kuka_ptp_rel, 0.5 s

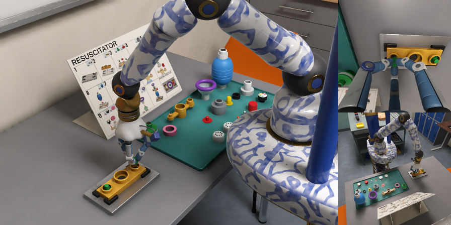R joints -53 44 -22 106 27 35 -47, 428 271 76, 0 0 -100, 47 88 0, 6, tips 0 -12 146, 9 5 146, -10 5 146. Torso joints 522. Base. Camera -248 896 833, 54 -64 -55, -78 -63 -3

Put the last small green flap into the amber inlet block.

PTP_REL {A1 0.65, A2 0.52, A3 0.49, A4 0.28, A5 0.28, A6 -0.88, A7 -0.60}
GRIP(0.0)
